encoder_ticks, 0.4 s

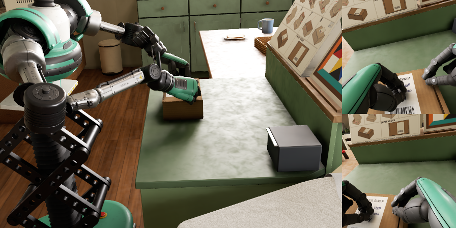R joints 59 61 -65 120 48 -37 85, 509 -70 87, 6 71 -70, 100 -7 1, 0, tips 15 43 125, 24 52 125, 7 51 124, -10 41 60, -21 40 54. L joints 67 36 -71 121 29 -86 101, 484 3 84, 13 -36 -92, -96 -29 -2, 0, tips 16 -44 123, 24 -53 125, 5 -48 122, -10 -41 60, -21 -40 55. Torso joints 246. Base. Camera 536 -1267 567, -7 91 -42, 100 5 -5
2714,2742,1305,3409,2596,1630,3020,0,15,43,125,24,52,125,7,51,124,-10,41,60,-21,40,54,2812,2452,1239,3427,2381,1073,3194,0,16,-44,123,24,-53,125,5,-48,122,-10,-41,60,-21,-40,55,246,0,0,2048

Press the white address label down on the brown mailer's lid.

2711,2739,1301,3404,2596,1629,3018,0,15,46,123,24,50,125,6,50,125,-10,41,60,-21,40,54,2791,2462,1229,3484,2362,1038,3223,1,15,-45,123,23,-51,124,5,-51,125,-10,-41,59,-21,-40,54,245,0,0,2048
